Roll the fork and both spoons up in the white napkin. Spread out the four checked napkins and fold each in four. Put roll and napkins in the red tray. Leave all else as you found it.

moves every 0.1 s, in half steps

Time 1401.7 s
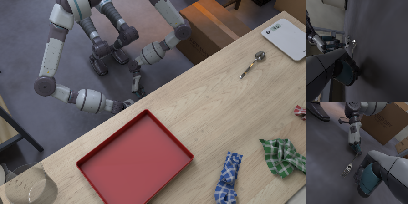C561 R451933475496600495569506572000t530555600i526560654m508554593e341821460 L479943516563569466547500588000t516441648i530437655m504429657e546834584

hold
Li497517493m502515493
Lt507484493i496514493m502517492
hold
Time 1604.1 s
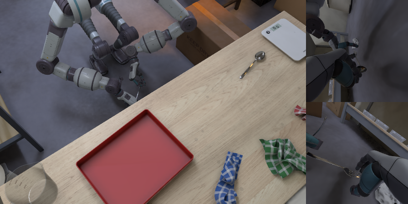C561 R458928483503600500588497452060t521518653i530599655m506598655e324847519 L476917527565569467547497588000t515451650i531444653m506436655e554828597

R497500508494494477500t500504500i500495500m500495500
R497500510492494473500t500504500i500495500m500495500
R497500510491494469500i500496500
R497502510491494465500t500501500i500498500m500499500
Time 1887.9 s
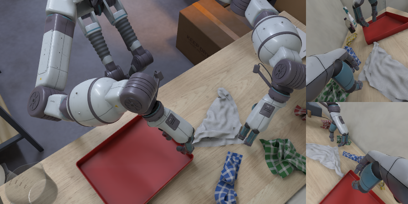C561 R515706328500600500585500447027t522534653i530581654m506582654e402714367 L582723346500600500553500585040t521472653i529412655m506411655e594687477

hold
hold
L496506498t500499500i500502500m500502500
L493512493500498500500i500501500m500501500
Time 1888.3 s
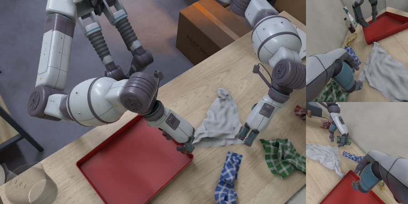C561 R516705329500600500585500447027t522534653i530581654m506582654e402714367 L582723346500600500553500585040t521472653i529412655m506412655e594687477

L491518491500496500500t501493499i500505499m500502499
L491522493500496500500t500499500i500502500m500502500
L492524495498496500500t500499500m500501500
L496524496t500494499i500505499m500503499
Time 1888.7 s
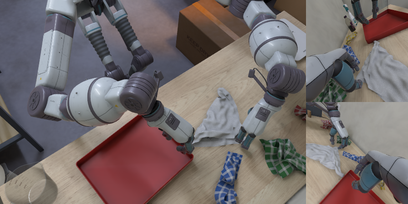C561 R516706328500600500585500447027t522534653i530581654m506582654e402714367 L580727344500600500551500586034t522469653i529415654m506414654e594689476

L498524498t500501501i501500500m500501500
L498522500t500499500i500501500m500501500
L500514500t500503501i500497501m500499501e502498500
Le502494500
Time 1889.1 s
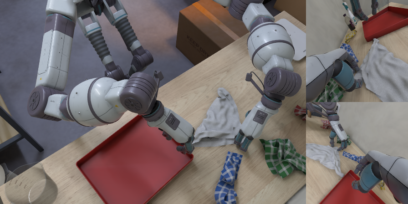C561 R516706328500600500585500447027t522534653i530581654m506582654e402714367 L579732344500600499550501587032t522468653i530416654m506415654e594691477

hold
Lt500501500
L500500500
hold
L500502500
L500504500
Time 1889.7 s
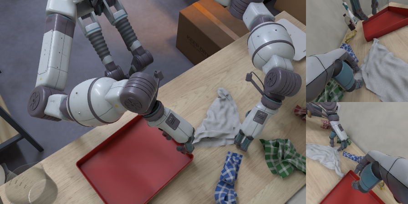C561 R516706328500600500585500447027t522534653i530581654m506582654e402714367 L580732344500600499550501587034t522469653i530415655m506414655e594691477

L500506500
L500508500
L500508500
hold
hold
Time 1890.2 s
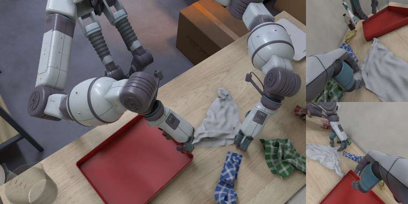C561 R515705329500600500585500447027t522534653i530581654m506582654e402714367 L579733344500600499550501587034t521469653i530415655m506414655e594691477

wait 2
Lt500498500i500503500m500503500
Lt500495500i500506500m500505500
Lm500505500
Lt500495500i500506500m500505500
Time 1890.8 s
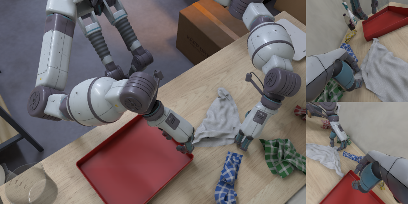C561 R516705329500600500585500447027t522534653i530581654m506582654e402714367 L580733344500600499550501587027t521468653i529420655m506419655e594691477

L500510498t500495500i500506500m500505500
Lt500494500i500506500m500505500
L500508498t500493500i500507500m500506500
L500508498500500500500t500492500i500507500m500506500
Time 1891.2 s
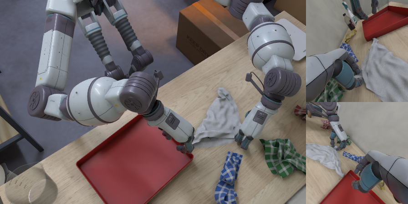C561 R515705329500600500585500447027t522534653i530581654m506582654e402714367 L580732344500600500550500587017t521464654i529428655m506426655e594691477

Lt500492499i500507499m500506499
Lt500491499i500507500m500506500
Lt500491499i500506500m500505500
Li500507499m500505500
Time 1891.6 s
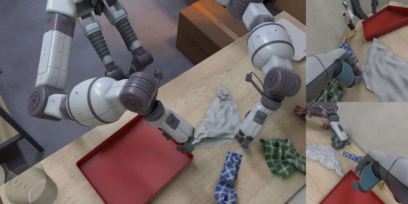C561 R515705329500600500585500447027t522534653i530581654m506582654e402714367 L580732344500600500550500587002t521457654i529436655m506433655e594691476

Lt500493500m500506500
Lt500493499m500505500
Lt500492499m500504500
L500510498t500490499
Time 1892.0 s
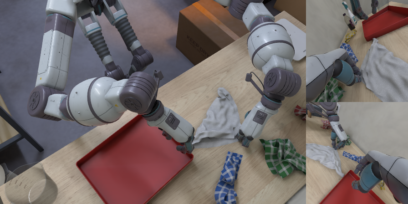C561 R515705329500600500585500447027t522534653i530581654m506582654e402714367 L580732344500600500550500587000t521455655i530437655m506439655e594691476

Lt500493498i500503499m500501499
Lt502480493i499512495m500505497
L500508498t503468487i499521491m501509495
Lt505461483i499525489m501511494
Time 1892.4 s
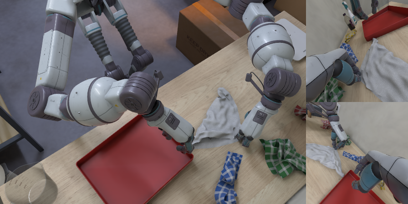C561 R515705329500600500585500447027t522534653i530581654m506582654e402714367 L580732344500600500550500587000t520453654i528437655m506440654e594691476

L500508498
hold
L500508500
hold
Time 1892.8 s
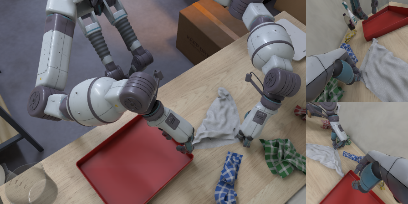C561 R515705329500600500585500447027t522534653i530581654m506582654e402714367 L579733344500600500550500587000t519451654i529442653m504441654e594691477

Li499520490
hold
hold
hold
Lt506465484i498520490
hold
L500510498
hold
L502508498
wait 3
L500502500
L500496500
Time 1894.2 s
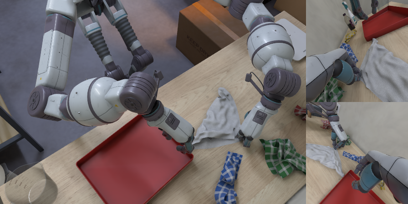C561 R515705329500600500585500447027t522534653i530581654m506582654e402714367 L579732344500600500550500587000t519450654i530442654m504441654e594691477

L500488500
L498480500
L498476502
L498476502
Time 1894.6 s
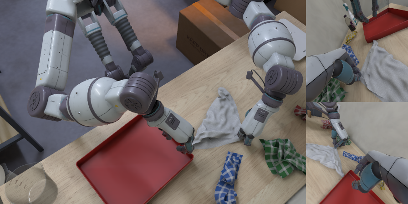C561 R515705328500600500585500447027t522534653i530581654m506582654e402714367 L579728344500600500550500587000t519450654i530442654m504441654e594690477

L500480500
L500486500
L500492500
hold
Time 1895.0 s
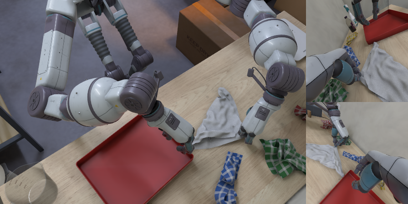C561 R516706328500600500585500447027t522534653i530581654m506582654e402714367 L579726344500600500550500587000t519450654i530442654m504441654e594688476

hold
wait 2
L498500500
L496488504
L491474507
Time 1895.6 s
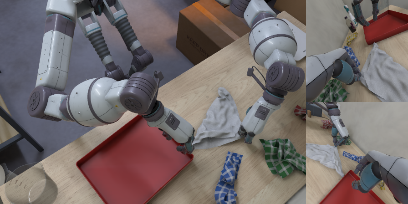C561 R516706328500600500585500447027t522534653i530581654m506582654e402714367 L578724345500600500550500587000t519450654i530442654m504441654e594688477

L487462513e507480507
L482460516e509476511
L480462518e511476513
L478468516
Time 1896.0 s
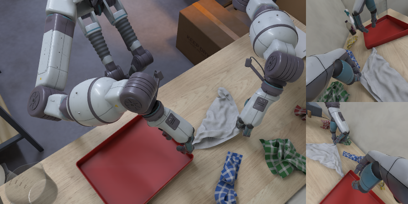C561 R516705329500600500585500447027t522534653i530581654m506582654e402714367 L575717347500600500550500587000t519450654i530442654m504441654e596683479

L474474516
L470474517
L466478519
L464482519
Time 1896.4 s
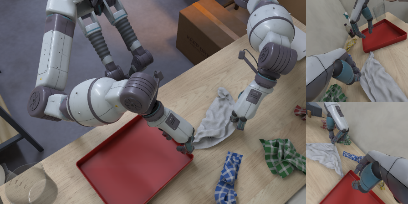C561 R516706328500600500585500447027t522534653i530581654m506582654e402714367 L568712352500600500550500587000t519450654i530442654m504441654e598682482

L462490519
L462498519
L462504521500500500500
L464506521498500498500e510496519
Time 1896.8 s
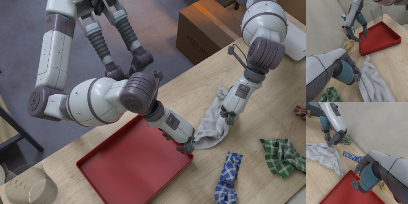C561 R516706328500600500585500447027t522534653i530581654m506582654e402714367 L561711355501600499550500587000t519450654i530442654m504441654e599682485

L462506521496502496500
L462506521497502494500
L462514521
L464518521498500496500
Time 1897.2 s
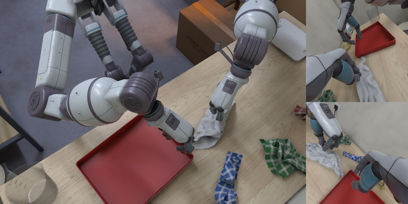C561 R515706328500600500585500447027t522534653i530581654m506582654e402714367 L553713360505600497550500586000t519450654i530442654m504441654e601681488

L464524521498500496500
L464526519496500496500
L468524515
L477520512498500498500
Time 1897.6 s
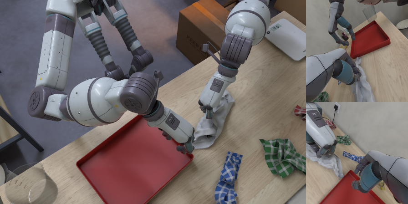C561 R516706329500600500585500447027t522534653i530581654m506582654e402714367 L546718364508600495550500587000t519450654i530442654m504441654e602684490

L487514507e502496504
Le500494500
hold
hold
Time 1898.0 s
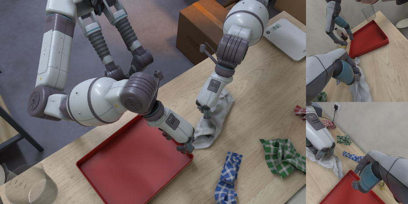C561 R516706329500600500585500447027t522534653i530581654m506582654e402714367 L545720364508600495550500587000t519450654i530442654m504441654e602683490

hold
hold
hold
L500500500500500498500
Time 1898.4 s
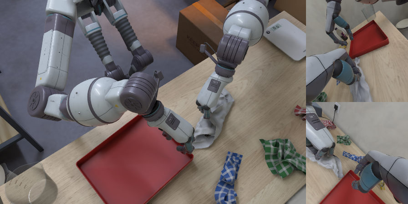C561 R516706328500600500585500447027t522534653i530581654m506582654e402714367 L545720364508600495550500587000t519450654i530442654m504441654e602683490

hold
hold
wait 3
L508486497500500502500
L521472494502500504500
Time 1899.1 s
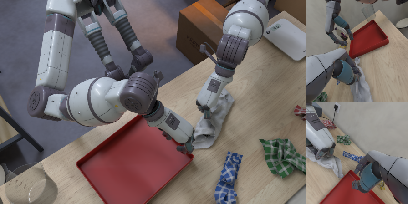C561 R516706328500600500585500447027t522534653i530581654m506582654e402714367 L546719364509600495550500586000t519450654i530442654m504441654e602683490

L531464491503500506500
L535464487505500507500
L538472483505500507500
L538482481503500506500
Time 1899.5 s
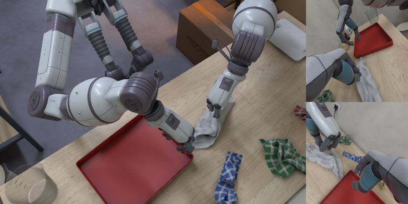C561 R516706329500600500585500447027t522534653i530581654m506582654e402714367 L552711362504600498550500586000t519450654i530442654m504441654e601681489

L540492482503500506500
R500500500 L542492482503500506500
L544492480503500506500e493494487
L544496480503498506500
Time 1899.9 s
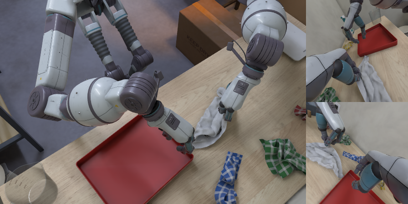C561 R516706328500600500585500447027t522534653i530581654m506582654e402714367 L561710358499600501551500586000t519450653i530442654m504441654e600681486

L544500480503498506500
L542506482503500506500
L542512482503498506500
L540518482503496506500
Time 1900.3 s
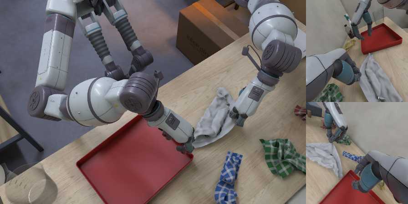C561 R515706328500600500585500447027t522534653i530581654m506582654e402714367 L570711354493600504550500587000t519450653i530441654m504441654e598682482

L538524483504496504500
L538528485504496504500
L536530485504496504500
L533532487504496504500e491508487
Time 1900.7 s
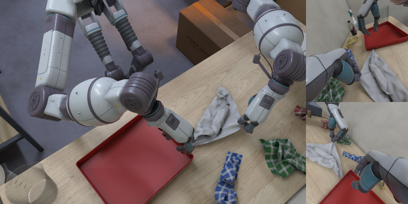C561 R515706328500600500585500447027t522534653i530581654m506582654e402714367 L577716351489599506547500588000t519450653i530441654m504440654e596685479

L533536489502498504500e491512485
L535540491501496506500e493516489
L533544491501496506500
L529544493502496504500
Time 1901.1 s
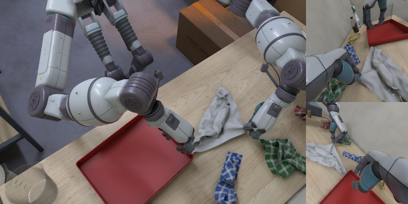C561 R515706329500600500585500447027t522534653i530581654m506582654e402714367 L584724348484598508545500589000t519450653i530441654m504440654e594688476

L523538494502498502500
L516528496502498502500
L508514499
L504506500
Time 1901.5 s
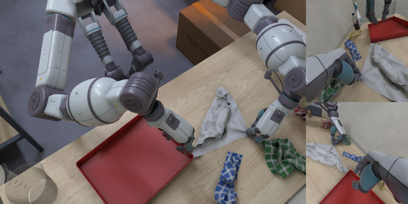C561 R515706328500600500585500447027t522534653i530581654m506582654e402714367 L587730347482598509544500590000t519450653i530441654m504440654e592691474

hold
L500500500
hold
Lt507466485i498519491m503509495
Lt505479491i499505498m502501498
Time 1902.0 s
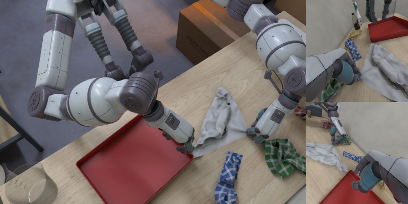C561 R515706328500600500585500447027t522534653i530581654m506582654e402714367 L588730347482598509544500590000t519450653i530441654m505440654e592691474

Lt503501498i500491500m501488500
Lt501516500i500481501m500484500
Lt502518501i500483501m501484500
Lt501514501i500486501m500488501
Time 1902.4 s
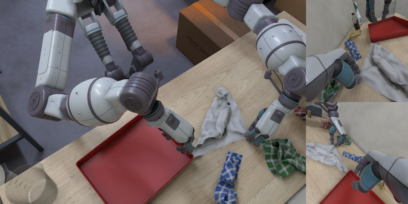C561 R515706328500600500585500447027t522534653i530581654m506582654e402714367 L588730347482598509544500590016t521461653i530425655m506424654e592691474

Lt500504500m500494501
hold
hold
hold
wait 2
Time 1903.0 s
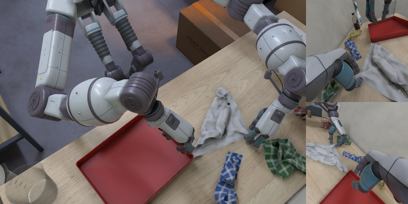C561 R515706328500600500585500447027t522534653i530581654m506582654e402714367 L588730347482598509544500590026t521465653i530419655m506418655e592691474

L500490500
L500480500
L502472502
L502468502
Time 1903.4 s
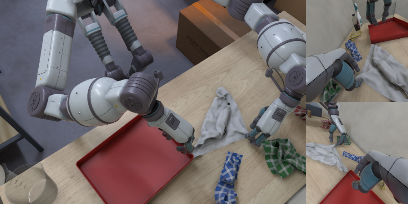C561 R515706328500600500585500447027t522534653i530581654m506582654e402714367 L588727348482598509544500590026t521465653i530419655m506418655e592689474

L504464504
L505464509e507474509
L512466521498500496500e518480526
L517462536497498492500e530482545
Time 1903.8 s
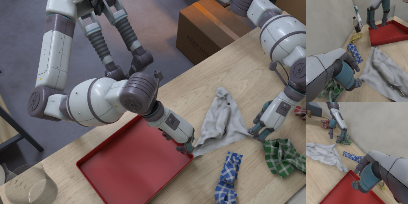C561 R515706328500600500585500447027t522534653i530581654m506582654e402714367 L589720350484598508544500590026t521465653i530419655m506418655e594685476

L523462550495498487500
L527460559493498485500
L526464561493498485500
L525466557493498487500
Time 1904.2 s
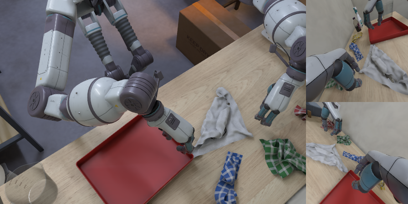C561 R516705329500600500585500447027t522534653i530581654m506582654e402714367 L595712361494600503542500591026t521465653i530419655m506418655e603682491

L524474548493498489500
L519482538495498491500e520488546
L510490523
L503494508500500498500
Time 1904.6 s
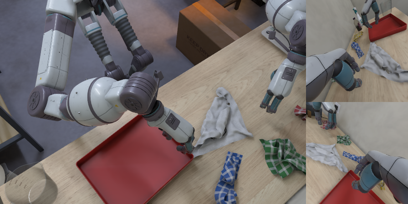C561 R516705329500600500585500447027t522534653i530581654m506582654e402714367 L599707369500600499541501591026t521465653i530419655m506418655e607680501

L500502500
hold
hold
hold
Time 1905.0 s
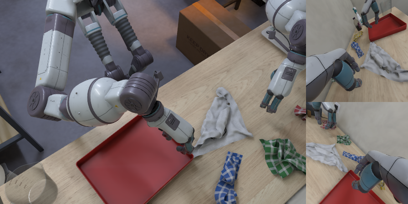C561 R515706328500600500585500447027t522534653i530581654m506582654e402714367 L599708369501600500541500591026t521465653i530419655m506418655e607680501

L494500501500494500500t500502500i500498499m500498499
L488502501500486500500
L484504502500480500500i500498500m500499500
L482506502500476500500
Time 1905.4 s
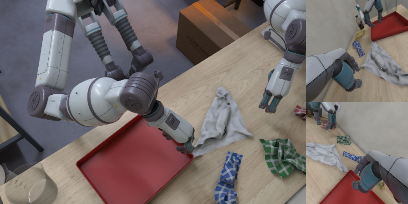C561 R515706328500600500585500447027t522534653i530581654m506582654e402714367 L597708369501600500533500594030t521467653i530417654m506417654e608680503

L478508504500472500500
L476510504500470500500e508490523
L474510504498466500500e506488519
L474510504498464500500e505490515
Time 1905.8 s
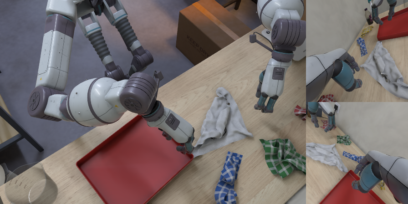C561 R516706329500600500585500447027t522534653i530581654m506582654e402714367 L592710370501600500511500599030t521467653i530417655m506417655e609679507

L472510503498464500500e503490510
L471516505500464500500e502492504
L470514503500464500500e500492500
L472512503500464500500e498494496
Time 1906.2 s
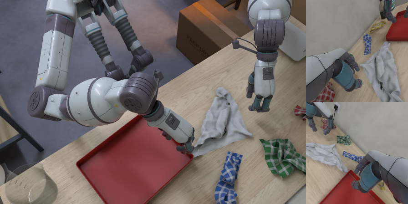C561 R515706328500600500585500447027t522534653i530581654m506582654e402714367 L586713371501600500484500599030t521467653i530417655m506417655e609677508

L472512503500464500500e497494492
L474514504500466500500
L474516504500466500500
L472520503500466500500
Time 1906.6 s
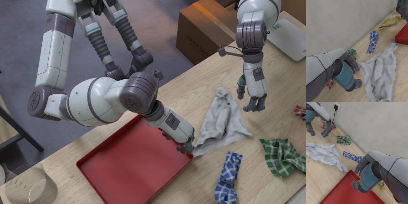C561 R515706329500600500585500447027t522534653i530581654m506582654e402714367 L581716372500600499459501591030t521467653i530417655m506417655e609676505

L470522503500464500500
L472524503500462500500e490496473
L474522504500464500500
L476520504502468498500
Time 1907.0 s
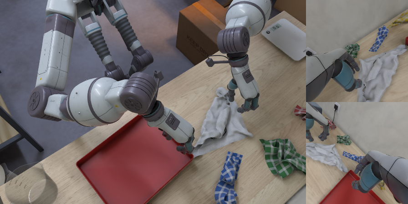C561 R515706328500600500585500447027t522534653i530581654m506582654e402714367 L575720373500600499436501577030t521467653i530417655m506417655e607676500

L480518504502474498500
L484514500500482500500
L492508501500490500500
hold
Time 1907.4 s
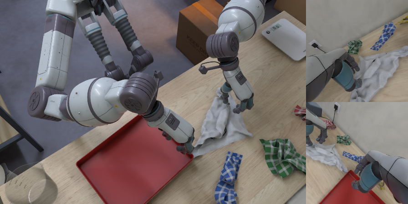C561 R515706328500600500585500447027t522534653i530581654m506582654e402714367 L571724373500600499426501567030t521467653i530417655m506417655e605677496

hold
hold
L500506498
L498514496
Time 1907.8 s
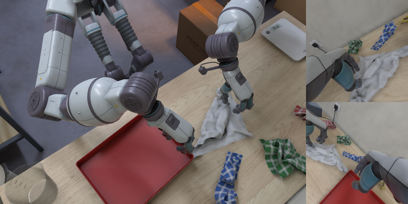C561 R515706329500600500585500447027t522534653i530581654m506582654e402714367 L571724373501600499426501567030t521467653i530417655m506417655e605677495

L498524496502500500500
L498526496
L498524498
L498518498
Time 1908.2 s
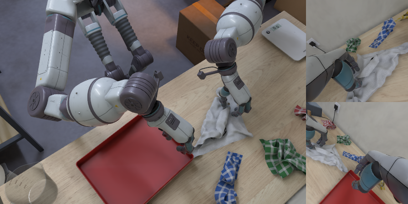C561 R515706328500600500585500447027t522534653i530581654m506582654e402714367 L571729373501600500426500567030t521467653i530417655m506417655e604680494

hold
hold
L500500500
hold
